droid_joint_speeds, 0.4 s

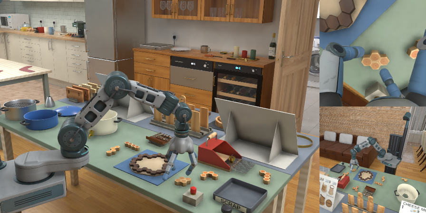R joints 22 5 35 88 0 58 42, 605 -262 62, 0 0 -100, 35 -94 0, 52, tips 0 -35 158, 124 0 138, 0 35 158, -124 0 138. Torso joints 498. Base. Camera -206 -1278 765, 54 78 -31, 82 -57 0

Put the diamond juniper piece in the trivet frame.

[0.05, 0.02, 0.17, -0.06, 0.00, -0.11, -0.07, 0.68, 0.000, 0.000, 0.000, 0.000, 0.000, 0.000, 0.000, 0.000, 0.000, 0.000, 0.000, 0.000, 0.000, 0.000, 0.000, 0.000]
